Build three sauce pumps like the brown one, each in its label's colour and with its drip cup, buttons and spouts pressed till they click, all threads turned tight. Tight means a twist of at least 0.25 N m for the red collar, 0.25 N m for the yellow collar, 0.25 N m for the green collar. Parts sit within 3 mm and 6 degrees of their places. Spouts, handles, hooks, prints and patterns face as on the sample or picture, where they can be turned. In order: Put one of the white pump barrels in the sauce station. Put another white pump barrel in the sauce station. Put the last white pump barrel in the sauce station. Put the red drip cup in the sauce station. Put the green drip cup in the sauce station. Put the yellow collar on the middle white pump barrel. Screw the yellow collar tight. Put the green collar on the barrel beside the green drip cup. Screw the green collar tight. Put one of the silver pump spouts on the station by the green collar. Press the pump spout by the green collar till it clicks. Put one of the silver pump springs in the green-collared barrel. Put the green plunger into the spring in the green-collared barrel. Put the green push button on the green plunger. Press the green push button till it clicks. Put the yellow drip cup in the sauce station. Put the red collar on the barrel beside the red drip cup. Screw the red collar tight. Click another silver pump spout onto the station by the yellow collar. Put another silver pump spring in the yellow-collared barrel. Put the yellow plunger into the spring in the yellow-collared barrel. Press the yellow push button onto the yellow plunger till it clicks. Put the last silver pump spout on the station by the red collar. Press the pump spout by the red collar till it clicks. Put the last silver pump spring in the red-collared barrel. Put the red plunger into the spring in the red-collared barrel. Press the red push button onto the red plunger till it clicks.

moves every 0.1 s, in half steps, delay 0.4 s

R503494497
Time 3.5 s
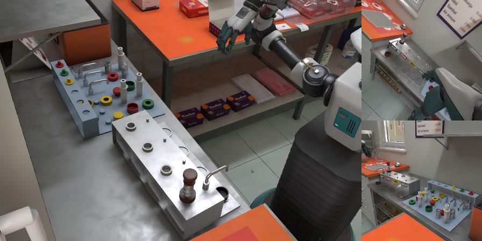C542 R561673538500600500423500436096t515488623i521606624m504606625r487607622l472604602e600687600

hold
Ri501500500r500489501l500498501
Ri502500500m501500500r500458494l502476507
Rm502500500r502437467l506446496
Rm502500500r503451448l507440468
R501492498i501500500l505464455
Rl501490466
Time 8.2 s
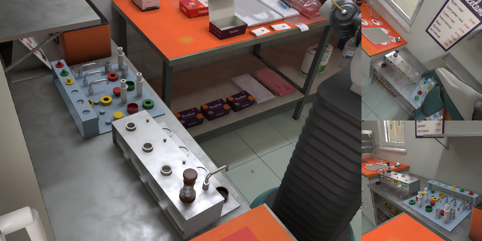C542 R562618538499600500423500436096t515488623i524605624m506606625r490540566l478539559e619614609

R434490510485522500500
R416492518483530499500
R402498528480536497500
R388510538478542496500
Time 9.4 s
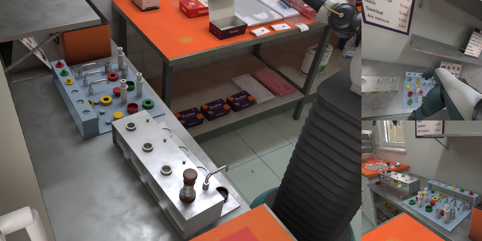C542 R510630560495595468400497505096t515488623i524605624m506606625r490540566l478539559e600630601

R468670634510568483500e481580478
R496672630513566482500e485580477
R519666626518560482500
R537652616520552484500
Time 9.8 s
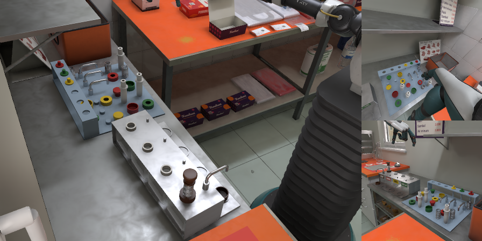C542 R491660585490594468414509551096t515488623i524605624m506606625r490540566l478539559e593644596

R551636604522546483500
R557616590521540486500
R558596573520532488500
R552572560518524489500
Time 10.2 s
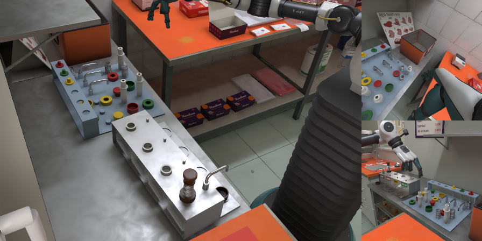C542 R491694611491598481443511582096t515488623i524605624m506606625r490540566l478539559e592658593

R543550542514516492500
R531532522509510495500
R519510509
R511498501502502499500
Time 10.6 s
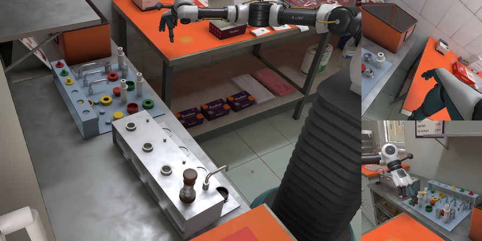C542 R501715629498600496465503594096t515488623i524605624m506606625r490540566l478539559e593667591

hold
hold
hold
hold
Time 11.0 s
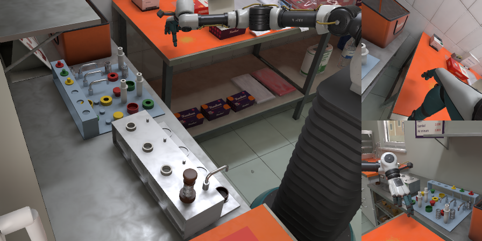C542 R504720633500600500469500595096t515488623i524605624m506606625r490540566l478539559e594669590

R507496496
B503498500
B511491501
B521482502
B531474503
B539468504
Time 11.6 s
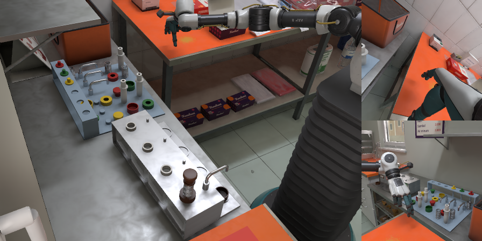C542 R505720632500600500470500595096t515488623i524605624m506606625r490540566l478539559e593670590

B545464505
B548461505
B548461504
B545463504
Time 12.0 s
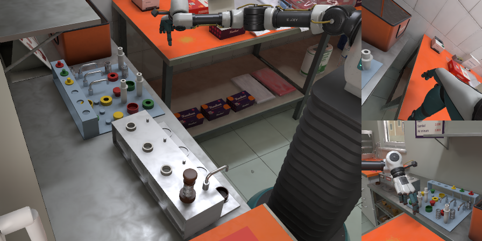C542 R492720631499600500469500595096t515488623i524605624m506606625r490540566l478539559e577670588

B540467504
B532474504
B524481503
B513490501
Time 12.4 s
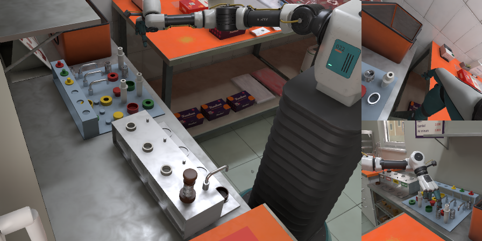C542 R463720628500600500468500595096t515488623i524605624m506606625r490540566l478539559e550670588

hold
hold
R518490499
hold
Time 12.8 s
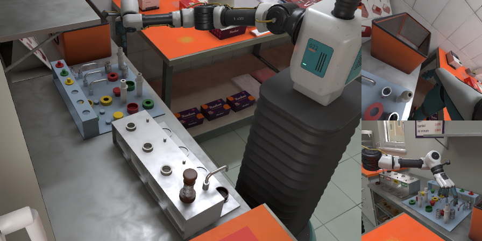C542 R445721626500600500467500594096t515488623i524605624m506606625r490540566l478539559e536669587

hold
R501502498
R501498498
R505494496
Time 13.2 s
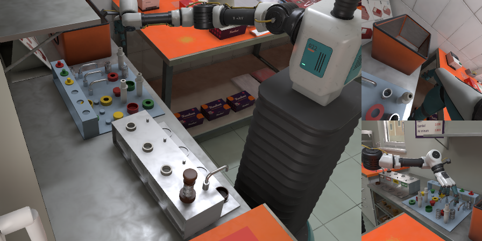C542 R447719626500600500467500594096t515488623i524605624m506606625r490540566l478539559e537669587

hold
hold
R507506494500494500500t500505501i500493501m500494500
R504518491500488500500t500512501i500485501m500488500
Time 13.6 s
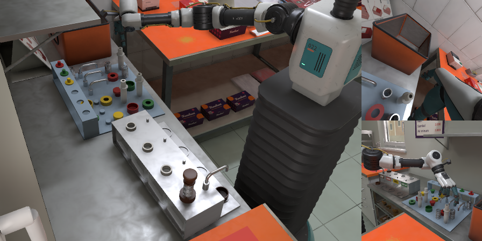C542 R446720626500600500467500594096t515488623i524605624m506606625r490540566l478539559e536670586

R504526491502482499500t500512501i500486501m500488500
R504524491502480499500t500513500i500489500m500488500
R506522492500480500500t500512500i500489500m500488500
R507518494499484502500t500512500i500490500m500488500
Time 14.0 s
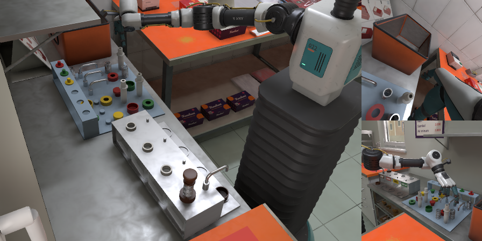C542 R446721626500600500464500593095t515491624i524600625m506602625r490540566l478539559e537670587

R507510496t500512500i500489500m500488500
Rt500511500i500494500m500488500
Rt500508500i500494500m500495500
Rt500502500i500496500m500496500
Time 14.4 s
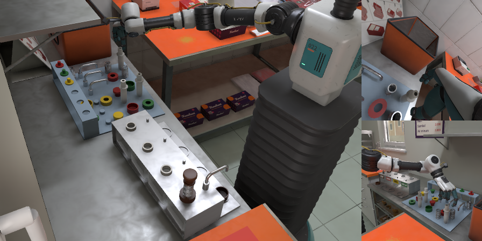C542 R446728624500600500451500587058t515510624i524581626m506584625r490540566l478539559e540670590

Rt500499500i500499500m500499500
Rt500508499i500495499m500494499r500500499l501500499
R506496498t500501500i500499500m500499500r499500500l501500500
R506508498t501510498i499494499m500495499r500500499l500500499
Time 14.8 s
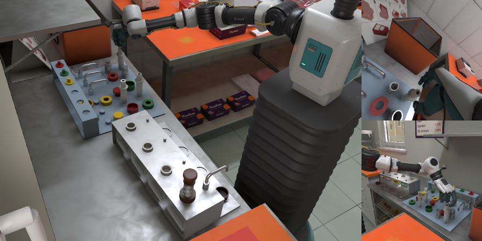C542 R446728624500600500450500587039t515520624i524574626m506574625r490540566l478539559e540670591

R504520499499500498500t500504500i500495500m500495500r500500501l500500501
R504526499t500510500i500488500m500489500
R505524495t499508501m500490501
R507512496t500507500i500495500m500496500
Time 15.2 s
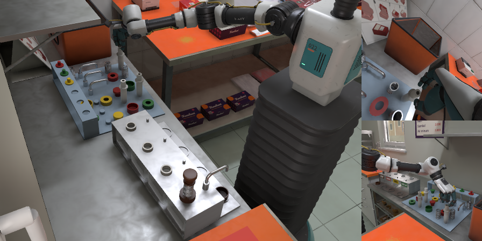C542 R445729624500600500450500587032t515523624i524570625m506570625r490540566l479539559e540671590

Rt500502499r500500499
Rt501511496i499495498m500495497r500500497l500500498
Rt502519493i498490496m500491495l501500497
Rt502518494i498492497m500492496r500500497
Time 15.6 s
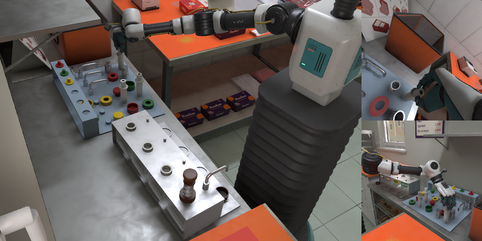C542 R445734624501600500450501587015t515530625i524561626m506561626r490540567l479539560e538676585

R505496496t501513496i499494498m500494498r500500497l501501497
R505496496t501514495m499493497r500500497
Rt501513496m499494497r500500497l500500498
Rr500500497l500500498
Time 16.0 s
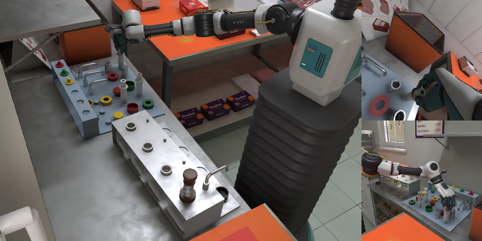C542 R445734624501600500450500587013t515532624i524560625m506561625r490540564l479539558e538676585

Rl500500498
Rr500501497l500501498
R505484496
R505460495
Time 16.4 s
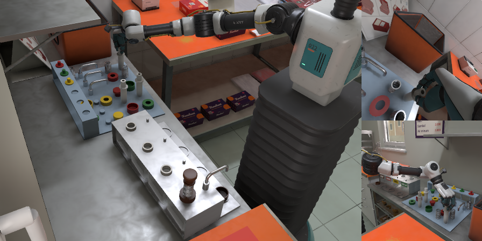C542 R445734624501600500450500587013t515532624i524560625m506561625r490540560l479540555e538676584

R499436482500498500500r500501499l500501499
R491420461500492500500t502514495m500493497
R484424436500484500500r499501499l500501499
R479434412500476500500t502516494i498492497m500492497r499501499
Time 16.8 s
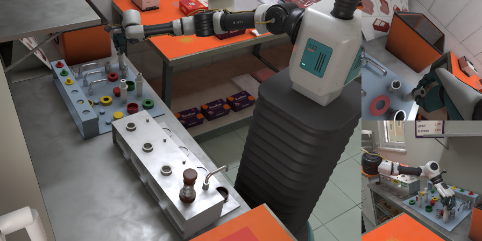C542 R445732624501600500451501587013t515532624i524560625m506561625r490541557l478541552e539674586

R477452396498470499500t502518494i498491497m500491497r500502499
R479464390498464499500t502519493i498490496m500490496
R485472388498462501500r500501500
R490474386498462501500
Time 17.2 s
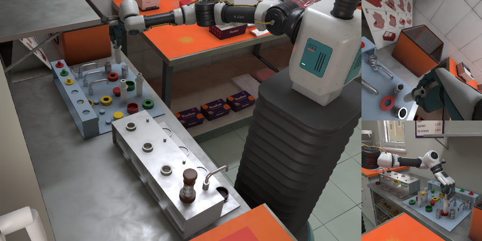C542 R441718613501600500442500581013t515532623i524560625m506561625r490542556l478542551e539666591

R499476386498462501500
R507476386498460501500
R518474387500460500500
R526472388500460500500
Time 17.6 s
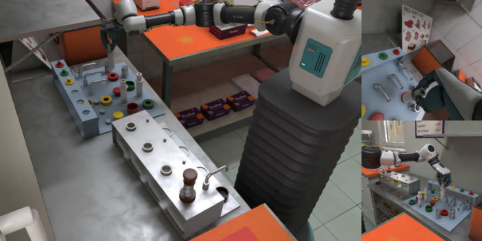C542 R437713590501600499423501564013t515532623i523560625m506561625r490543556l478542551e538668589

R533472391498462501500
R540472393498462501500
R545472396500462500500
R549472396500462500500
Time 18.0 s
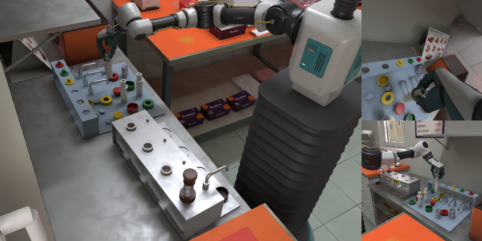C542 R440708567501600500409501540013t515533623i523560625m506561625r490543556l478542551e538668589

R549470396500462500500
R551472396500462500500
R551476396498462501500
R551476396500462500500
